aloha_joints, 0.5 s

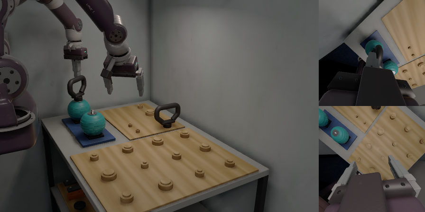R joints -12 -4 41 102 36 26 -69, 431 -53 281, 27 32 -91, 76 -64 0, 94. L joints 36 21 39 71 0 49 5, 417 451 225, 0 0 -100, 66 -75 1, 0. Torso joints 798. Base. Camera 23 -967 579, 48 81 -33, 86 -50 1
[0.637, 0.370, 0.675, 1.232, 0.008, 0.862, 0.084, 0.00, -0.201, -0.072, 0.715, 1.781, 0.632, 0.452, -1.206, 1.00, 0.798, 0.000, 0.000, 0.000]

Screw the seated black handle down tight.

[0.572, 0.204, 0.716, 1.380, 0.007, 0.837, 0.141, 0.54, -0.202, -0.070, 0.714, 1.779, 0.631, 0.452, -1.204, 1.00, 0.798, 0.000, 0.000, 0.000]
